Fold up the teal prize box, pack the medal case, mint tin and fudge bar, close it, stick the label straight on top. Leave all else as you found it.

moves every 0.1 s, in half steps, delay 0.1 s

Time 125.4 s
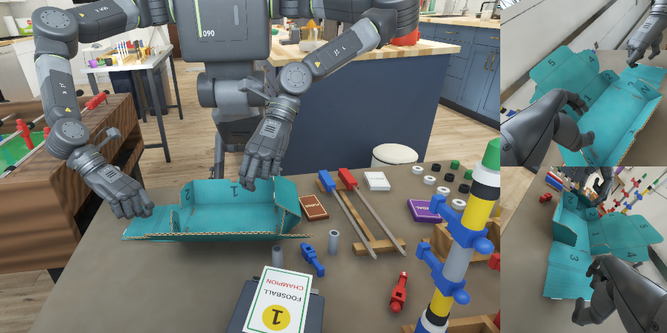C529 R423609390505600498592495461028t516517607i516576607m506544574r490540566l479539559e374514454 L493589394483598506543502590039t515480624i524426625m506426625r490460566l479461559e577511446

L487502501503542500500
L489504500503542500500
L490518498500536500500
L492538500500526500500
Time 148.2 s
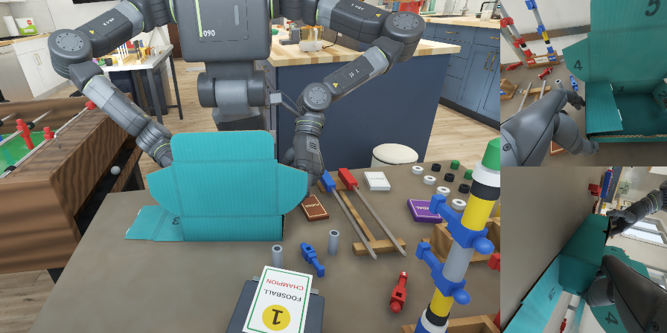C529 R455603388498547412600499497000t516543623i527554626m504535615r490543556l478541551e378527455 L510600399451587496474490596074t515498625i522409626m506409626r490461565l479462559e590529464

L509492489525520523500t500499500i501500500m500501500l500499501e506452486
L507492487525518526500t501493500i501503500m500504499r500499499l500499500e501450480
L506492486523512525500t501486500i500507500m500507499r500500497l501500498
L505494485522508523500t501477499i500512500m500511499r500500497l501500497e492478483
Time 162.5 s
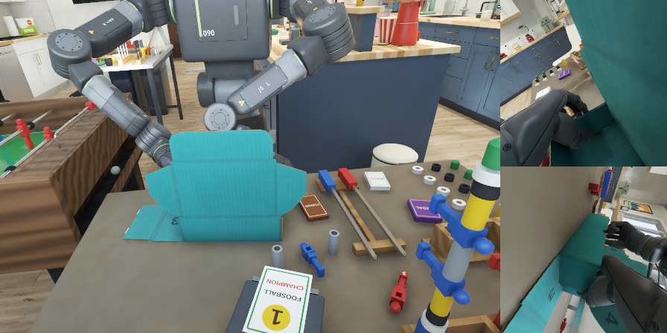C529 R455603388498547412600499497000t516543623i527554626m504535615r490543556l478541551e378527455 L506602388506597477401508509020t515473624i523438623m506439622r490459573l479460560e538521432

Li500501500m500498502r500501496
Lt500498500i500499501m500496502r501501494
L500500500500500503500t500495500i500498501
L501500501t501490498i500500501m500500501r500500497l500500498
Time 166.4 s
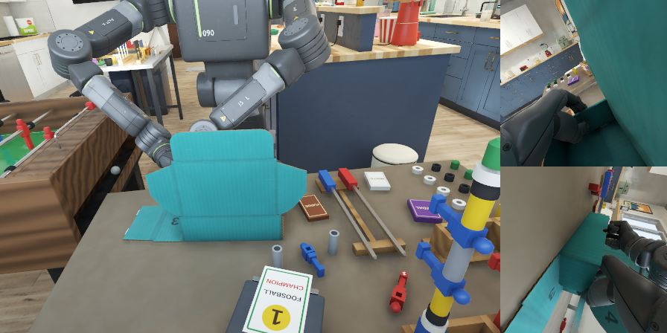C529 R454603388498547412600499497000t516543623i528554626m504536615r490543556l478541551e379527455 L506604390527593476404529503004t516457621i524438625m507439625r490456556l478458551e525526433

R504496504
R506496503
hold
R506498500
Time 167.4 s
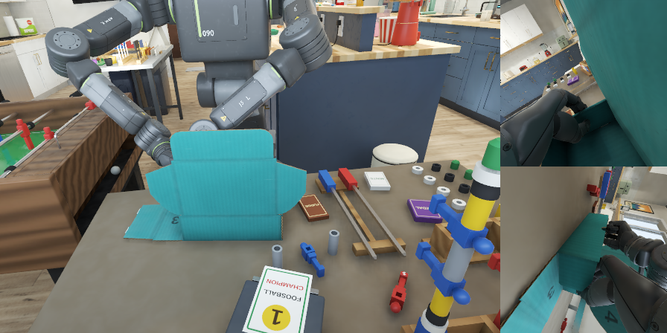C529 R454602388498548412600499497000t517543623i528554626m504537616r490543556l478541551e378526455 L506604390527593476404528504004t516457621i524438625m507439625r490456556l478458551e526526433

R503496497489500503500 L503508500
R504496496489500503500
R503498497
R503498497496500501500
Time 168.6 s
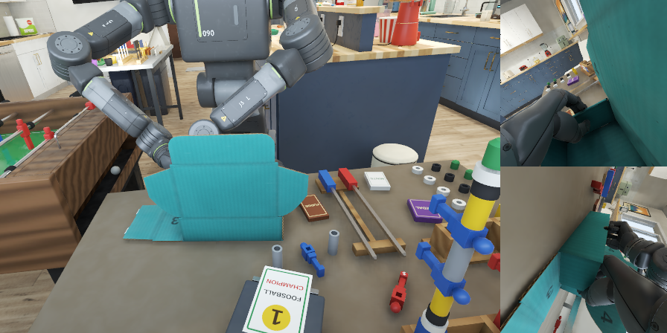C529 R454602387498542409600500497000t517545623i526557627m505537617r490543556l478541551e378528456 L506604389527593476404529503004t516457622i524438625m507439625r490456556l478458551e526526433

Rt500513494i496489496m499500500
Rt499500500i499500500m500501500
Rt499500500i499501500
Rt499499500i499502500m501502501
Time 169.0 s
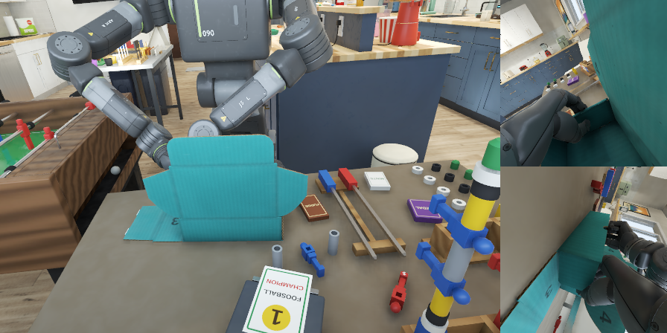C529 R454602387498542409600499497000t517543623i526557627m504536617r490543556l478541551e378528456 L506604389527593476404529503004t516457622i524438625m507439625r490457556l478458551e526526433

Rt499499499i499503500m500504501
Rt499497499i499503499m499505501
Rt498490501i499510499m498514505r500499502l501498502
Ri498504498m499515506r500498506l501498505
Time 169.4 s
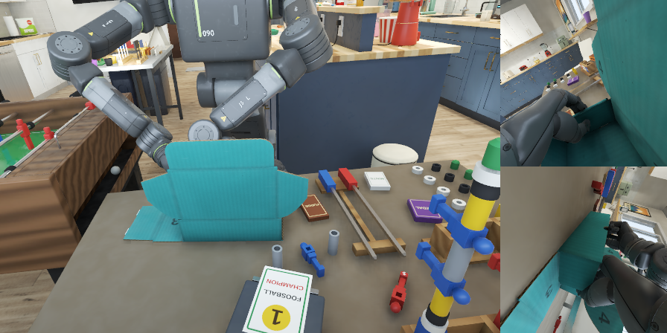C529 R454602387498542409600500497000t518544622i525560627m506538616r490543556l478541551e378528456 L506604389527593476404529503004t516457622i524438625m507439625r490457556l478458551e526526433

Ri499500499m500516507r500498504l500499504
Rt499496501i499496499m503515506r500497504l500501504
R500502500497500500500i499495499m503516505r500499505l500500504
R499506501493500501500i499493499m503516506l501499504
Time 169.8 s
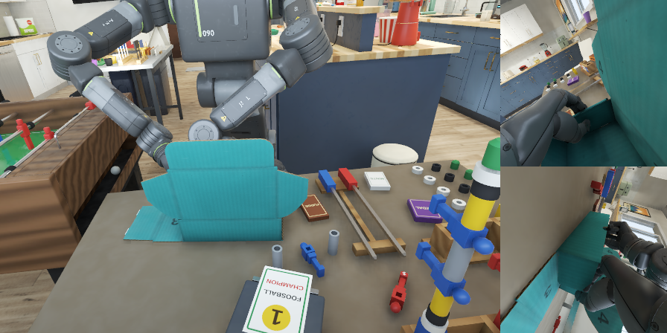C529 R455601387498541409600500497011t516534624i525567626m505552621r490540561l478540555e378528455 L506604389527593476404529503004t516457622i524438625m507439625r490457556l478458551e526526433

R500508503490500501500i499491498m503517506r500501503
R500510503487500501500i498489498m503517507r500500502
R500510500490500501500i498487497m503518507r500500501
R500508494i497485496m503520507
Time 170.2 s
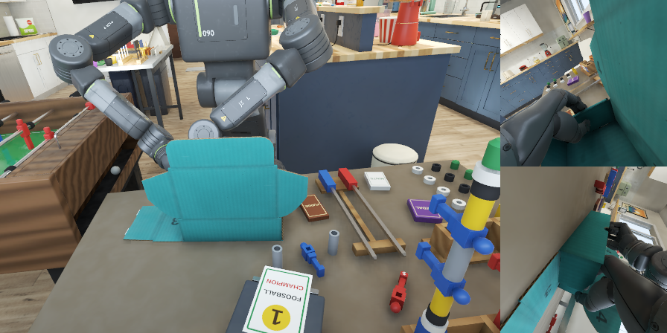C529 R454601387498535406600499497015t515532625i525569627m506555622r490540565l479539559e378531457 L506604389527593476404529503004t516457622i524438625m507439625r490457556l478458551e526526433

R500508492i497483496m503521507
R500506489i497482495m503522507
R500506492i497480494m503523507
R499506490t500501500m502521507
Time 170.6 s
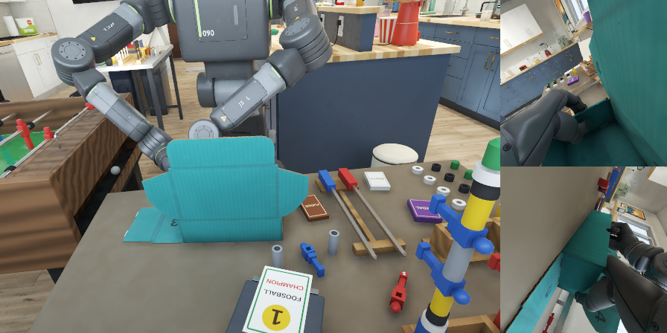C529 R455601386498532405600499497015t515532625i525569627m506555623r490540566l479539559e378532457 L506604389527593476404529503004t517458622i524438625m507439625r490457556l478458551e526526433

Rt500506499i498489497m500504504
R499508496t500506500i498492498m500501503
Rm500500503
Rt500504500i499496499m501500503
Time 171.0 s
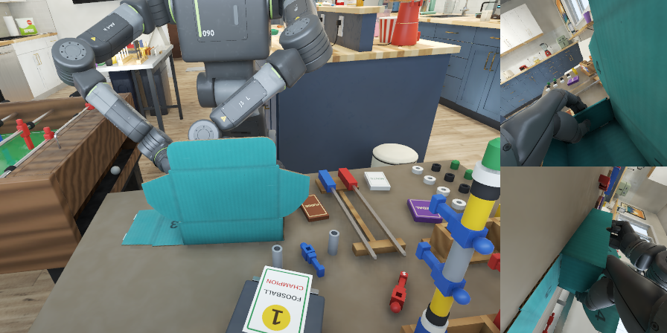C529 R455601385498533405600499497007t515536624i525566626m506552622r490540566l479539559e379532457 L506604389527593476404529503004t517458622i524438625m507439625r490457556l478458551e526526433

Rt500505500m501500503
Rt499505500
Rt500508497i499494499m500502501r500500499l500500499
Rt502521490i498489496m499497497r500500497l500500498
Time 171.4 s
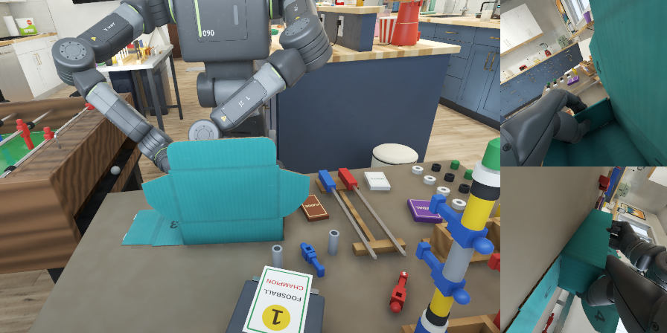C529 R455601385498532405600499498001t516540625i524563626m506547623r490540566l479539559e379532457 L506604389527593475404529503004t517458622i524438625m507439625r490457556l478458551e526526433

Rt504531483i497483494m499492494l501500497
Rt503528484i497485494m499492495r500500497
Rt502525486i498484494r500500497l501501497
Ri498483493m499494497r500500497
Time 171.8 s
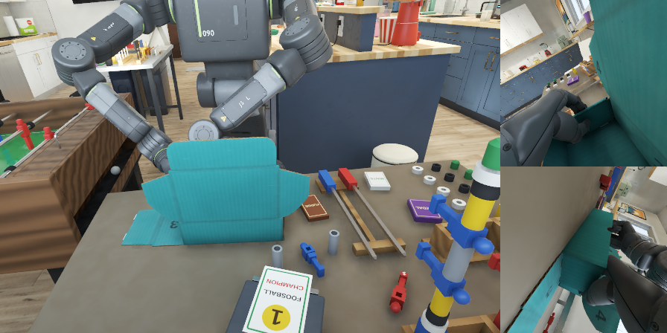C529 R454602385498533406600499497000t517548622i523560625m506544620r490540563l479539557e379532457 L506604389527593476404529503004t517457622i524438625m507439625r490457556l478458551e526526433

R500506500r500500497l500500498
Rr500500497l500500498
Rl500500498
hold
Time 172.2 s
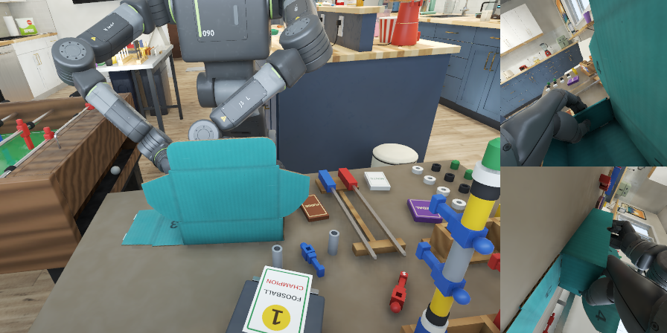C529 R455601385498533406600499498000t517548622i524560625m506542619r490540559l479539554e379532457 L506604389527593476404529503004t517457622i524438625m507439625r490457556l478458551e526526433

Rr500501499l500501498
hold
Lt499491497
Rt501517492i497488496m499497499
R499508501t500505498i499496499m500499500
R499512501t500499500i500501500m500501500l500500501
R499514501t500499500i501501500m500502500
R500516500t500501500i500499500m500501500
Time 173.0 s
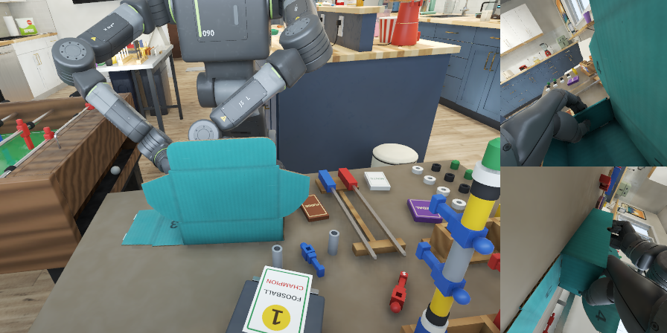C529 R454602385498533406600499497000t518547622i524561625m506542620r491541557l478541551e379532457 L506604389527593475404529503004t517457622i524438625m507439625r490457556l478458551e526526433

R500518500t500501500i500499500m500502501
R499520501t500497500i500503500m501506502
R497520497t499490501i500506499m501516504r500500503l501499502
R499520493t498486501i500506499m501520506r500500504l500499504e510506496
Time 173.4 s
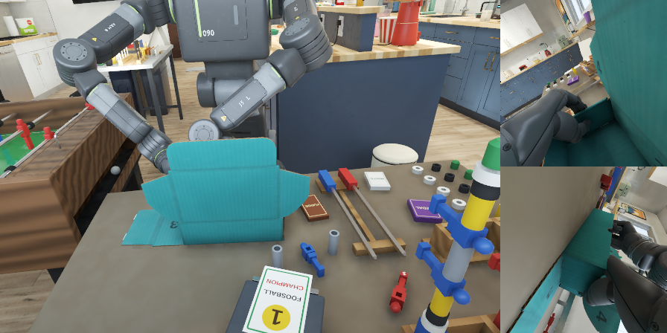C529 R455602385498533406600499498000t517546622i524563625m505541618r491541558l478541552e379533457 L506604389527593475404529503004t517458622i524438625m507439625r490457556l478458551e526526433

R497518489t497483502i500503500m501526508l500499503
R496518484t498486502i499498500m501524508
Rt500503500i499494499m501509505r499500504l501500504
Rt502519496i498486498m501499503r499500502l501500502
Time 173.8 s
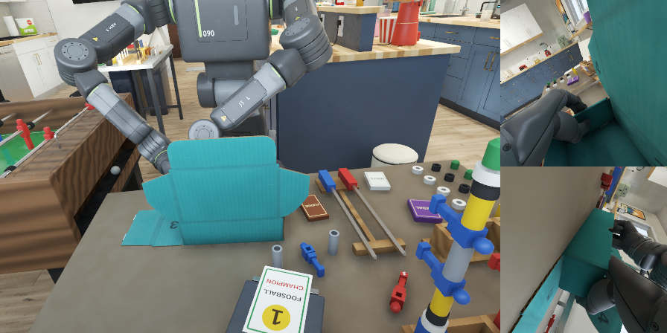C529 R455602383499533406600499498022t514529624i525577626m505556621r491541561l478539556e380533456 L506604389527593475404528503004t517458622i524438625m507440625r490457556l478458551e526526433

Rt504531489i498479495m500492499r500501499l500501499
Rt505531485i498477494m500491497r500500497l500500497
Rt504519491i498484495m500497499r500500497l501500498
Rt501507497i499490497m500503503r500500497l501501498
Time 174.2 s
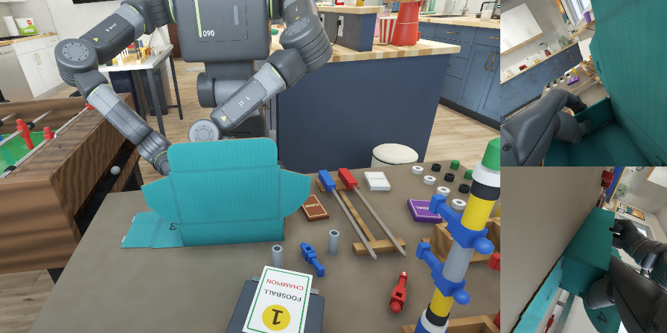C529 R455602383499532405600498498000t516550618i524567625m505547617r490541562l478540556e381533456 L506604389527593475404528503004t517458622i524438625m507440625r490457556l478458551e526526433

Rt500502500i499493499m501505505l501501498
Rt500498502i499495499m501507506r500501497l500500498 Lt497492497m499506497
R494522500t500495503i499497499m501508506l500500498 L503512500t497493498m499505498
R493526498t499494504i500498500m501509507r500501498 L503516500t497494498i499508498m500504498
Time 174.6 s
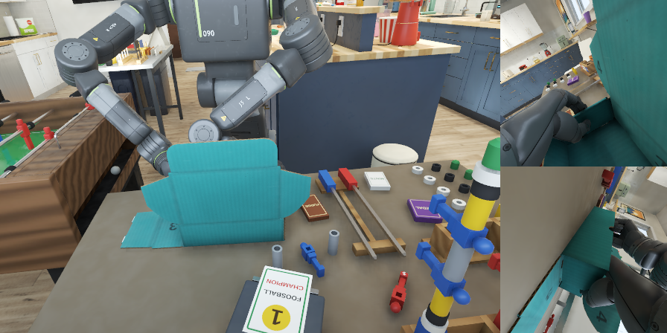C529 R455602383499532405600499498000t517551618i524566625m505545617r490541559l479540553e381533456 L506604389527593475404528503004t517458622i524438625m507440625r490457556l478458551e526526433

Rt499493503i500498500m501510506l500501499 L501520501t497495498i499507498
R494526497t499492503i500498500m501510506 L500524500
Rm501510506r500500501l500500501 L500526500t497495498
R493526493t499492503i500498500r500500503l500499502 L500530500t499496499m499505498
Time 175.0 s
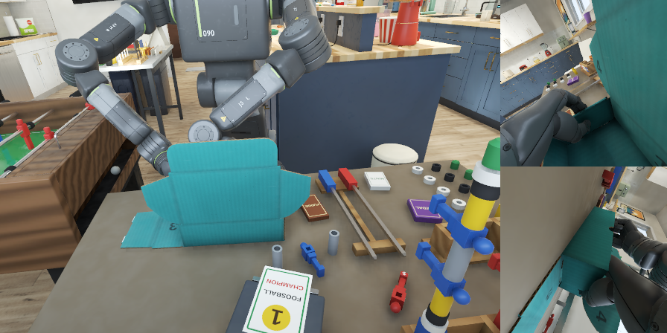C529 R455602383499532405600499498000t516548621i524567625m505545619r490542557l478541552e381533456 L506604389527593475404529503005t517458622i524438626m507439625r490456556l478458551e525527433

R493526490t499492503i500499500r500499503l501499503
R493526487t499491503m501511506r500499503l501499503
Rr500499503l501500503
Rl500500502
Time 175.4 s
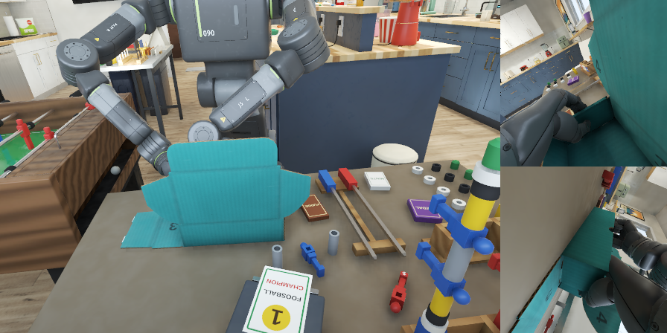C529 R456602383499532405600499499000t516547621i524567625m505546619r490541560l479540555e381533456 L506604389528593476404529503005t517459622i524438626m506439625r490456555l478458551e525527433

Rr500500502l500500502
hold
Rr500500502
Rl500500501
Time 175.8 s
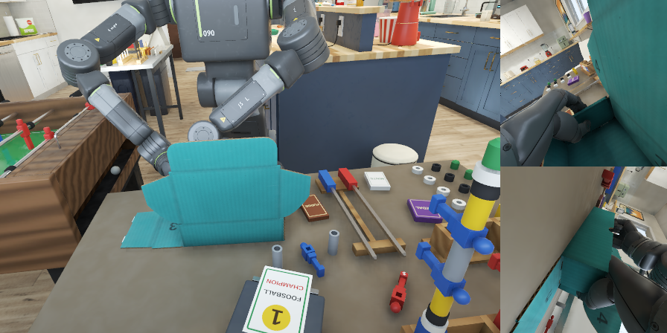C529 R456602383500532405600498499007t515539624i524571626m505550621r490541563l479540557e381534456 L506604389528593476404529503005t517459622i524438626m506439625r490456555l478458551e524527433

hold
Rt500499500 L500526500e497504503
L500520500
L500514500
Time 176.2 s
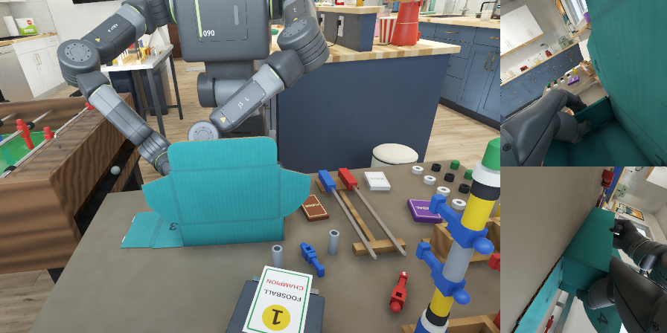C529 R456602383500532405600498499007t515538624i524572626m505550621r490541565l479540558e381534456 L506604389528593476404529503005t517459622i524438626m506439625r490456555l478458551e524527433

L500508500
R489524491 L500504500
R489524488 L500504500
hold
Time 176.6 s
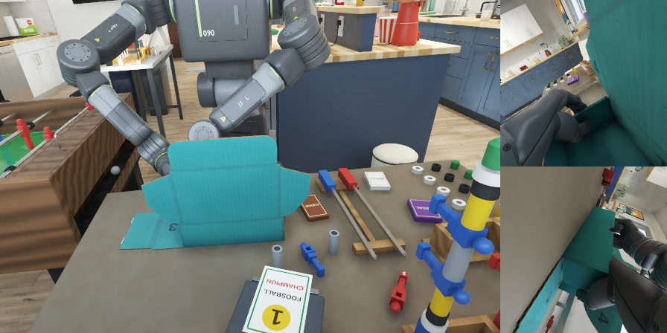C529 R456603382500532405600498499008t515538624i524572626m505550621r490541565l479540558e381534456 L505604389527593476404529503005t517459622i524438626m506440625r490457556l478458551e525526433

R489522488
R489522488
Ri499494499
hold
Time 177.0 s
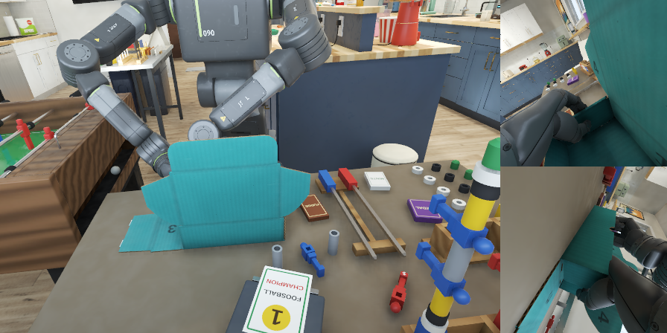C529 R456603381500533405600498499009t515537624i524572626m505550621r490541565l479540558e382534456 L505604389527593475404528503005t517459623i524438626m506440624r490457556l478458551e525526433

hold
R489512491507498502500i500497499m500504502 L501506499501498501500t499494498
R489502491510494499500i500499500m500501500 L501504499501494504500t499493497
R487492493513492496500t500499500i500501500 L501504499500492506500t499492497
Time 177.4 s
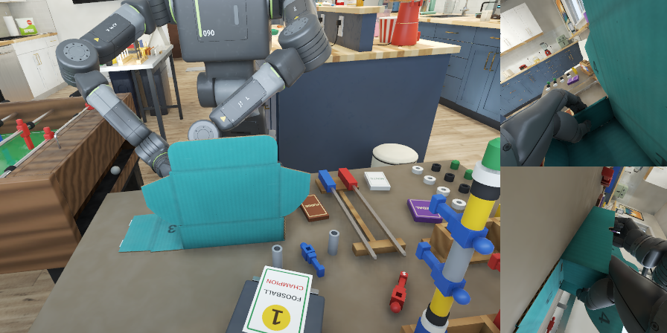C529 R455603381502535406600497501009t515538624i524573626m505550621r490541565l479540558e381533456 L505604389527593476404528502005t517459622i524438626m506440624r490457556l478458551e525526433

R494484500514492495500 L503504500500492506500
R493482513521496494500t500498500i500501500m500502501 L503504500500492506500
R491484522527502491500t500499500i501500500e479468501 L504504502501492507500
R491492531531508490500t500492501i500504500m500510502 L504504502501492507500
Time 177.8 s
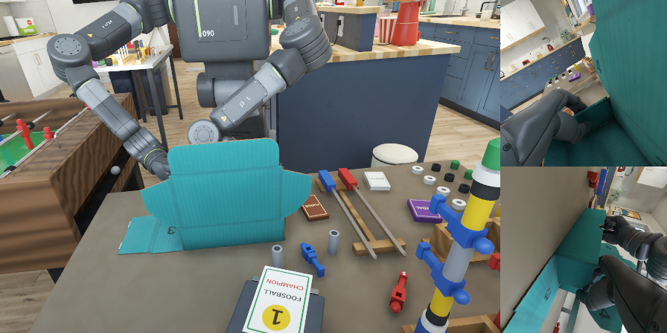C529 R454601382507545411600493504011t515536624i524574626m505551621r490541565l479540558e378530456 L505604389525594477403525497005t517459622i524438625m506440624r490456556l478458551e526526433

R492498538531508490500t500493501i500500499m501510503r500500501l500500501 L504504502500494506500
R496500542531508490500t500490500i499503499m501514503 L501504501500496503500
R495500541529508492500i499500499
R496500528520506495500i500499500m500507501
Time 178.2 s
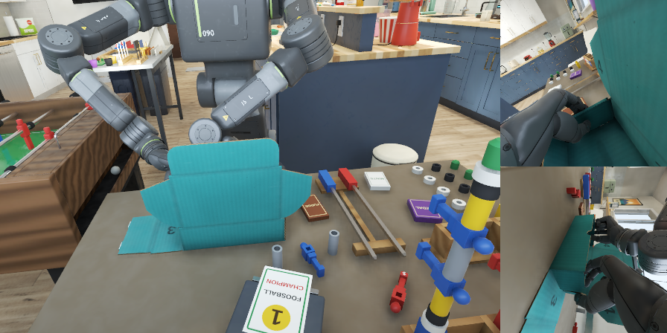C529 R452601389506562422599485496028t515527624i524576625m506564624r490541565l478540559e373524457 L505604389523595478403522494005t516459622i524438625m506440625r490456556l478458551e526526433

R500498514i500496500m500503501
Ri500495500
Rt500502500i500498500m500498500
Rt500503500i500495500m500495500
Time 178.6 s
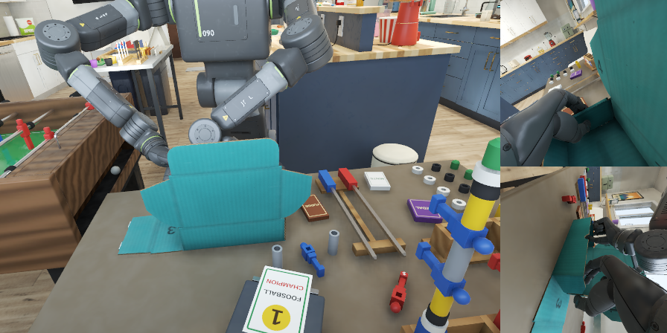C529 R452601392506567426599484493030t515525624i524572625m506569625r490541565l478540559e372521457 L505604389523595479403522494005t516459622i524438625m506440625r490456556l478458551e526526433

hold
Rt500503500i500495500m500495500
Ri500495500m500495500
Rt500503500i500495500m500495500
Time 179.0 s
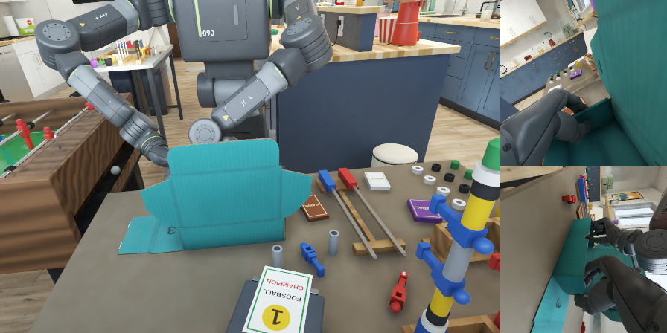C529 R452601392506567426599484494021t515528624i524567625m506563625r490541565l478540559e372521457 L505604389523595479403522494005t516459622i524438625m506440625r490456556l478458551e526526433

Ri500495500m500495500
Rt500503500i500495500m500495500
Rt500503500i500495500m500495500
Rt500503500i500495500m500495500
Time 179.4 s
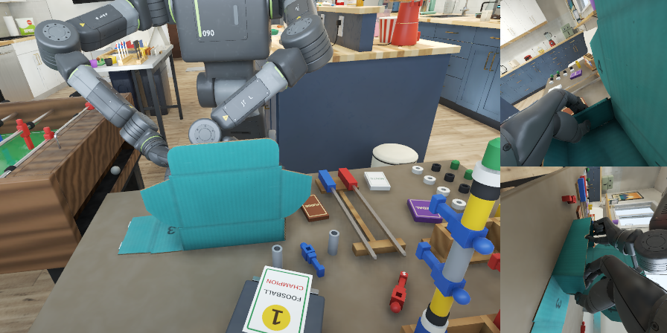C529 R452601392506567426599484494012t515531624i524561625m506557625r490541565l478540559e372521457 L505604389523595479403522494005t516459622i524438625m506440625r490456556l478458551e526526433

Rt500503500i500495500m500495500
Rt500503501i500495500m500496500
Rt500504501i500494500
Rt500505500i500495500
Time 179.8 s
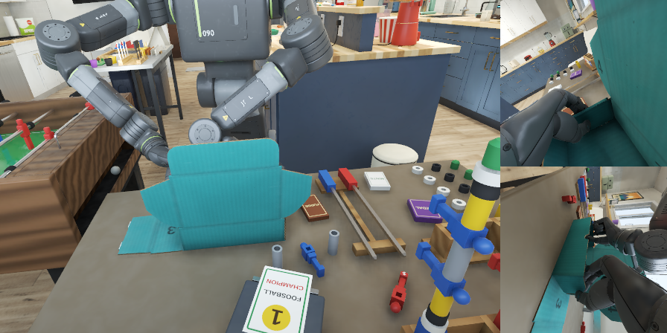C529 R452601392506567426599484494003t515534625i524555626m506551626r490541565l478540559e372521457 L505604389523595479403522494005t516459622i524438625m506440625r490456556l478458551e526526433

Rt500505498i499498499m500497498
Rt501509497i499497498m500494497r500500498l501500498
Rt502513495i498496497m499492496r500500497
Rl501500497
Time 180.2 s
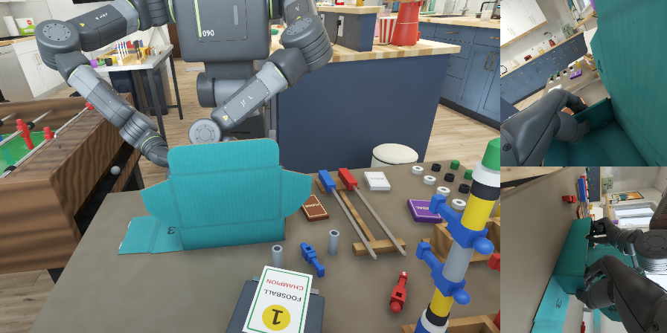C529 R452601392506567426599484494000t515537624i523551625m507551625r491541564l479540558e372521457 L505604389523595479403522494005t516459622i524438625m506440625r490456556l478458551e526526433

Rt501514495i499495498m499491496r499500497
Rr499500497l500500498
Rl500500498
Ri499496499r500501497l500500498
hold
Rr500501497l500501498
hold
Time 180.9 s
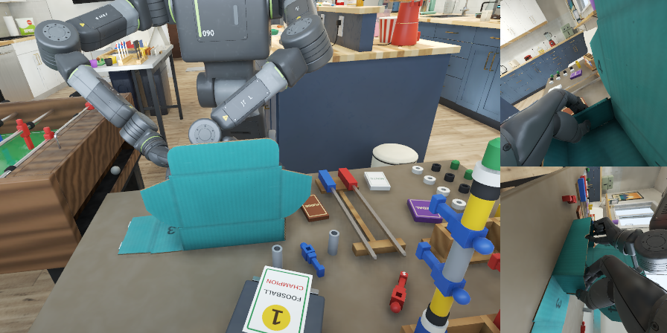C529 R452601392506567426599484494000t515537624i523550625m506551626r490541559l479540554e372521457 L505604389523595479403522494005t516459622i524438625m506440625r490456556l478458551e526526433

R503502500
R503506497503500500500m499491495r500501498l500501498
R504508496
R504510496503500500500
R503510497503500500500
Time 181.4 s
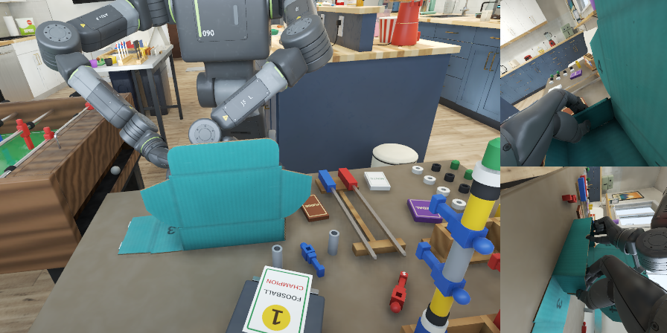C529 R452602391506568427599484493000t515537624i523550625m506551626r490542556l478541551e373522457 L505604389523595479403522494005t516459622i524438625m506440625r490456556l478458551e526526433

R504510499504500502500 Lt501492497m500506498
hold
hold
hold
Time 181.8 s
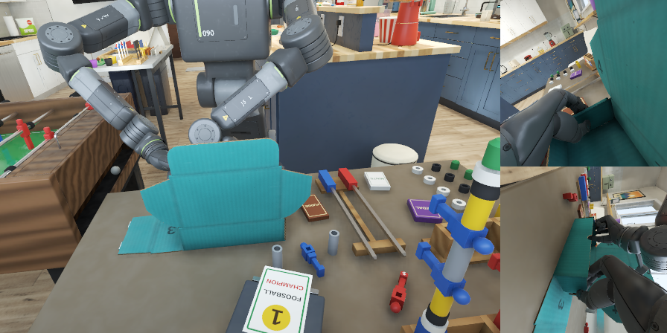C529 R452603390506569428599485493000t514537624i523550625m506551626r490542556l478542551e374523456 L505604389523595479403522494005t517459622i524438625m506440625r490456556l478458551e526526433

R500502503t504517494i499496498m499488493 Lt501489496i499508498m499508497
Rt505527488i498491496m499483490r500501501l501500501 Lt503479490i498513495m499513494r500501501
R501500504t506533484i497488494m498481488 Lt503474486i497516494m499515492r500501500
R500498506r500501500 Lt503473486i497516494m499515492
Rm498480488
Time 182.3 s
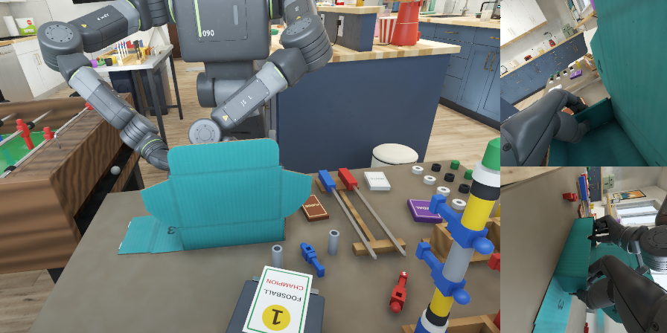C529 R452603390505569428599485493000t514538624i524549624m506551626r490543557l478542552e374522456 L505604389523595479403522494003t517458622i523439625m506440625r490457556l478458551e526526433

Rt504525489i497492496m498485491l500500499 Li498516494
Rt501509497i499497499m499495497l500500499
Rt500499500i500501500m500501500l500500501
Rt500499500m500501500l500500501
Rt500498500i500502500m500502500r500500501
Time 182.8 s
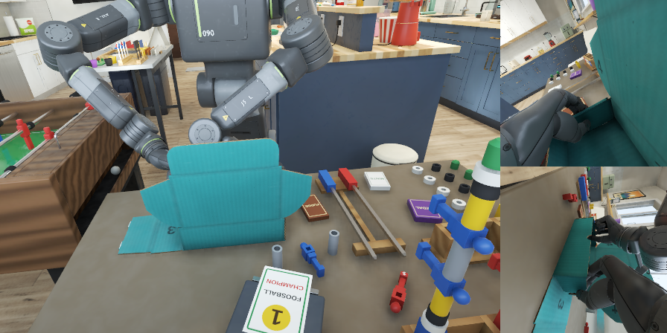C529 R452603391505569428599485493000t514536624i524551625m507552626r490543556l478542551e374522456 L505604389523595479403522494003t517458622i524439625m505440625r490457556l478458551e526526433

R501498501t501498500i500502500
Rt501495500i500507500m500507499r500499501l501499501
Rt501495500i500508500m500508499r500498504l500500501
Rt501497500i500507501r500500504l501498503 L503506503
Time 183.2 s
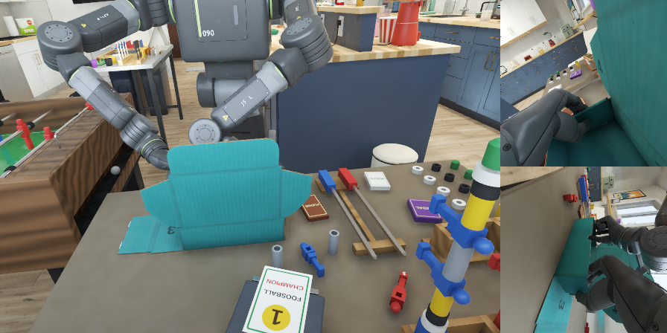C529 R452603391505569428599485493008t514532624i524555624m507556625r490543557l478541552e374522456 L505604389523595479403522494003t517458622i524439625m505440625r490457556l478458551e526526433

Rt501501500i500504501r500499505l501497504
Rr500500504l501498504
Ri500501500r499500502l500499503
Rt500498500i500503500m500503500r499500502l500500502
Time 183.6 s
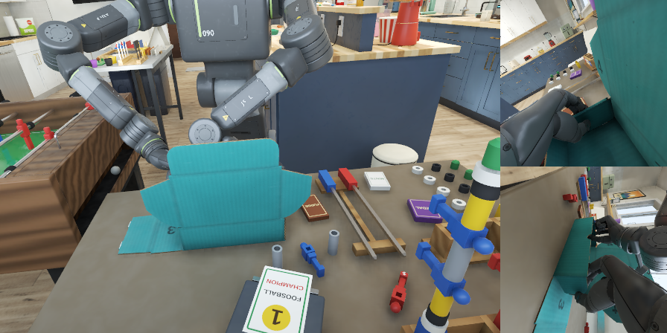C529 R452603391505569428599485493014t515532624i524560625m507561625r490542563l479539557e374522456 L505604389523595479403522494003t517458622i524439625m505440625r490457556l478458551e526526433

R502496496494500500500
R500494489490500501500t500497500i500503500l500500501
R499494484489500503500t500497500i500503500m500503500r500499501l500501501
R500492483489498503500t500497500i500503500e504506499
